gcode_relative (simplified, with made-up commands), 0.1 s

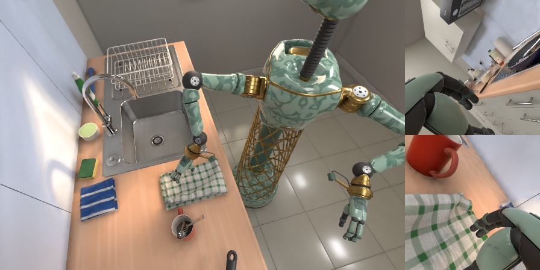R 379 -396 950, 5 -3 -100, 77 -63 6, 70, tips 12 -2 105, 18 81 105, 3 81 106. L 493 178 1042, 57 -10 -82, -81 7 -58, 40, tips 13 -13 105, 18 -66 105, 4 -66 105. Camera 691 -212 1771, -54 -16 -83, -22 98 -4

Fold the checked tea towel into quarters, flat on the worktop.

T1 G91 G1 X4.9 Y-5.3 Z1.1 A-0.3 B-0.4 C4.3 S71.6
T2 G91 G1 X0.0 Y0.0 Z0.0 A0.0 B0.0 C0.0 S40.1
